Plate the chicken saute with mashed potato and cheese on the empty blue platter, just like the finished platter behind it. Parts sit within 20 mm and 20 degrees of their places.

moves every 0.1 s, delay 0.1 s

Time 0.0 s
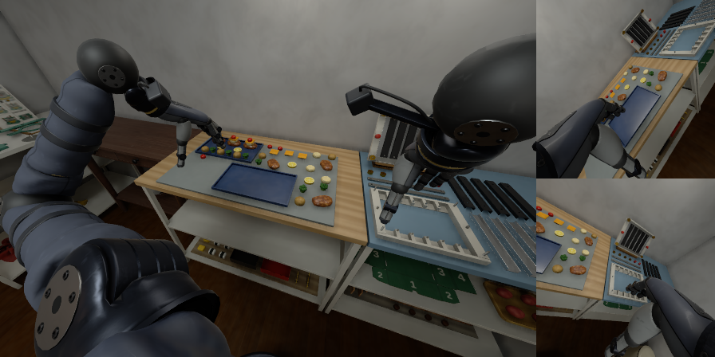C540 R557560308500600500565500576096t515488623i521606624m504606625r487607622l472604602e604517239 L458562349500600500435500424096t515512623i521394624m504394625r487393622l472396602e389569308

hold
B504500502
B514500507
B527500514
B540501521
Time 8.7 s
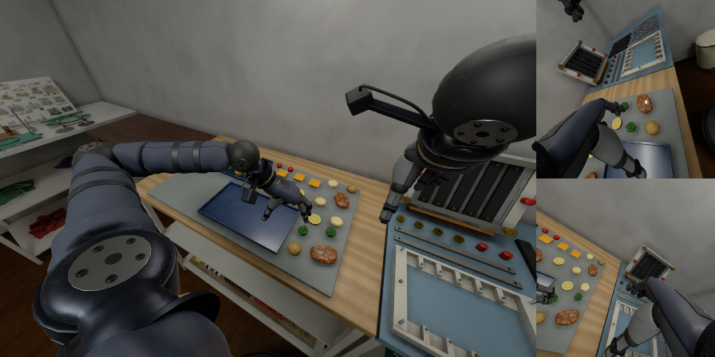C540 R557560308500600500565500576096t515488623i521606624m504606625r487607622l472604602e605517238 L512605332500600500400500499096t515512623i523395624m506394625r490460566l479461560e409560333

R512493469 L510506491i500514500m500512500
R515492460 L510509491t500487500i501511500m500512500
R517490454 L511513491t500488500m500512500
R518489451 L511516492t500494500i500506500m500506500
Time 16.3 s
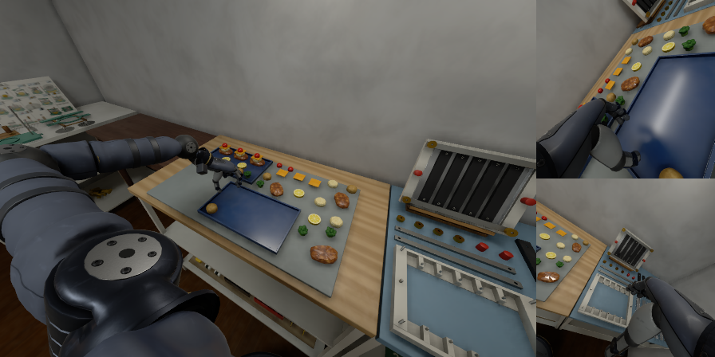C540 R575549257500600500565500576096t515488623i521606624m504606625r487607622l472604602e620520188 L464620383500600500417499445057t515490624i524418625m506417626r491460566l479461559e392551314

L524500523501482500500
L524500522501482500500
L523499522501481500500
L523499523500481500500
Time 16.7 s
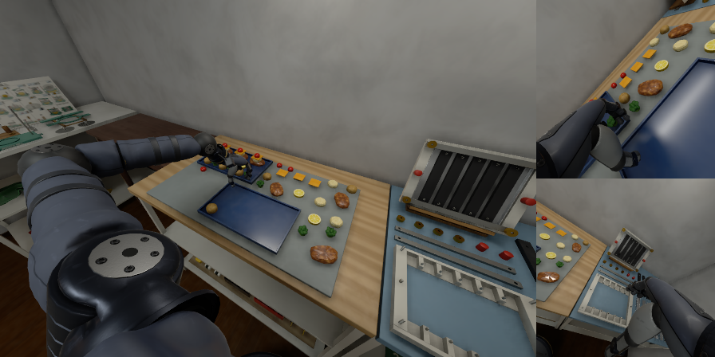C540 R575549257500600500565500576096t515488623i521606624m504606625r487607622l472604602e620520188 L474620393500600500434500425057t515490624i524418625m506417626r491460566l479461559e399556323

L523500523500482500500
L524500523500482500500
L524500523501482500500
L524500523501482500500e528510521
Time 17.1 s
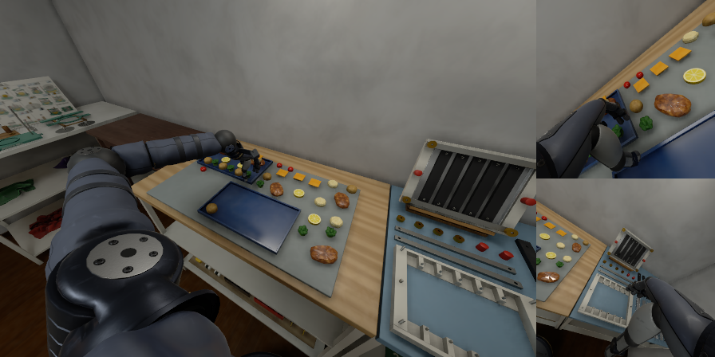C540 R575549257500600500565500576096t515488623i521606624m504606625r487607622l472604602e620520188 L484620403500600500456500410057t515490624i524418625m506417626r491460566l479461559e409563332

L523500522500482500500e530509520
L523500522500482500500
L522504521500483500500
L521506520501485500500
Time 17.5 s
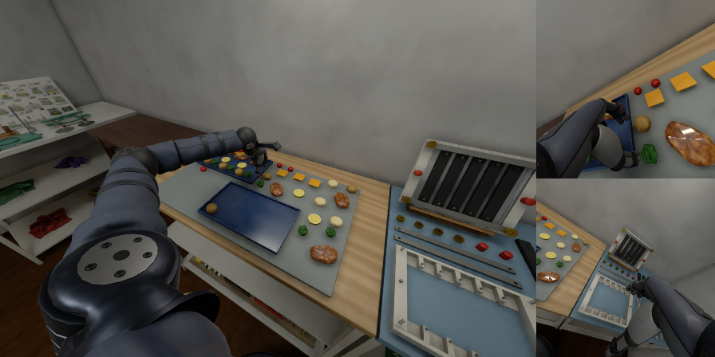C540 R575549257500600500565500576096t515488623i521606624m504606625r487607622l472604602e620520188 L493621413500600499481500402057t515490624i524418625m506417626r491460566l479461559e423568341

L514509514501489500500
L508511507501494500500
L502508502
hold
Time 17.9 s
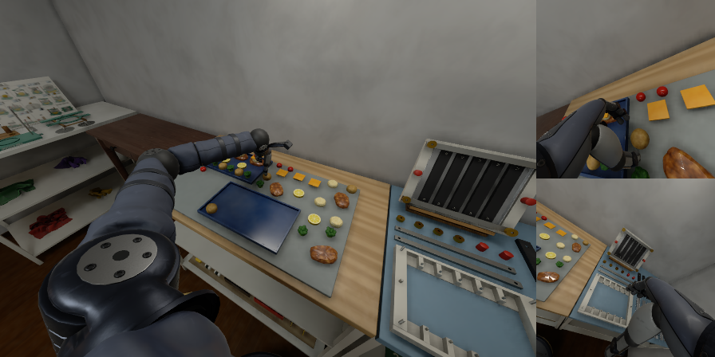C540 R575549257500600500565500576096t515488623i521606624m504606625r487607622l472604602e620520188 L498624417500600500492500400057t515490624i524418625m506417626r491460566l479461559e430571344

L499500500500500500500
hold
L501501500t500495500i500504500m500505500
L501507500i500505500
L500515500t500495500i500505500m500505500
